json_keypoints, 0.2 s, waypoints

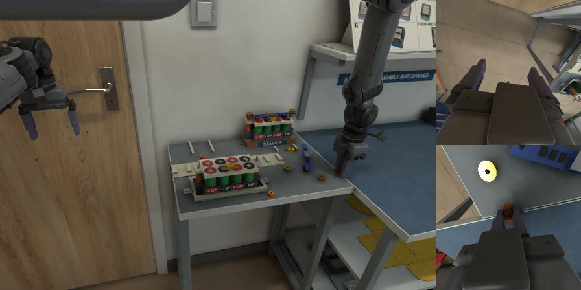R 222 -691 14, 0 0 -100, 99 -12 0, 22. L 419 146 174, 0 0 -100, 0 -100 0, 94. Base. Camera -325 -77 507, 83 -27 -49, -30 -95 2
{"right": {"points": [222.5, -691.1, 134.4, 201.8, -688.4, 14.4, 243.0, -693.3, 14.4]}, "left": {"points": [418.5, 146.0, 293.7, 418.5, 89.1, 173.7, 418.5, 203.1, 173.7]}, "base": [0.0, 0.0, 0.000]}

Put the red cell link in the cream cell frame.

{"right": {"points": [222.3, -690.9, 134.5, 212.3, -689.6, 14.5, 232.5, -692.0, 14.5]}, "left": {"points": [418.4, 146.0, 293.7, 418.4, 89.0, 173.7, 418.5, 203.0, 173.7]}, "base": [-0.2, -0.2, 0.000]}
